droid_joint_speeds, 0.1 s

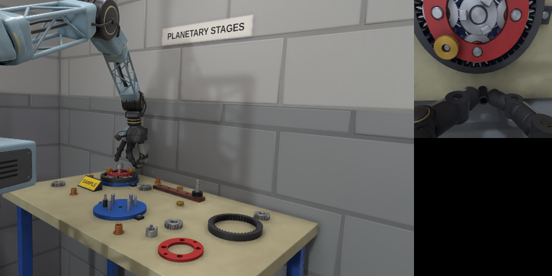R joints -3 61 12 66 -15 45 -51, 945 145 69, 16 1 -99, 36 93 7, 7, tips 0 -16 175, 30 109 170, 0 14 177, -30 106 171. Torso joints 583. Base. Camera -239 -569 348, 94 31 -11, 32 -95 5

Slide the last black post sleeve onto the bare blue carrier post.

[-0.03, -0.36, -0.19, 0.53, 0.13, -0.19, 0.58, 1.00, 0.000, 0.000, 0.000, 0.000, 0.000, 0.000, 0.000, 0.000, 0.000, 0.000, -0.033, 0.011, 0.000, 0.000, 0.000, 0.00]
